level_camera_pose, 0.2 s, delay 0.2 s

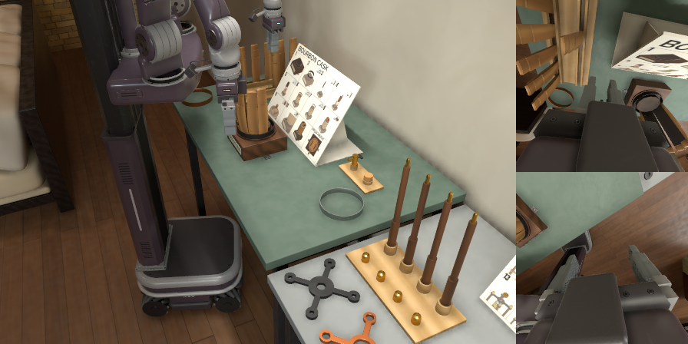R -92 575 987, 0 100 0, 4 0 -100, 94. L 34 657 1670, -2 100 -1, 36 -1 -93, 24. Base. Camera 1684, -2 60 80, 100 4 0
R477644497500600500504500400094 L508664667498600499536499407024 B500500500

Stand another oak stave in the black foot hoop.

L511668689499600500535500406024
